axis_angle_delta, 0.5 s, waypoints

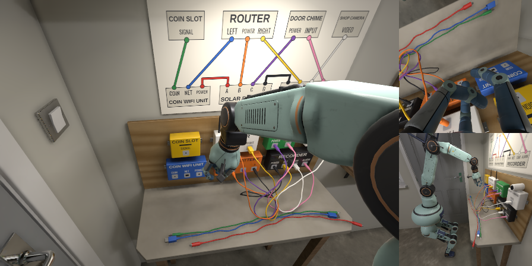R 481 83 968, 16 12 -98, 76 61 21, 28, tips 0 28 102, 17 10 146, -16 9 147. Base. Head -8 34. Camera 69 198 1428, 82 -11 -56, -13 -99 0

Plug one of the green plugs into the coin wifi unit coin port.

position: -3.7 7.7 -6.5; rotation: -0.11 0.10 0.99 32.2; gripper: 2.9; thumb: 0.0 0.0 0.0; index: 0.0 0.0 0.0; middle: 0.0 0.0 0.0
head: 0.1 0.1
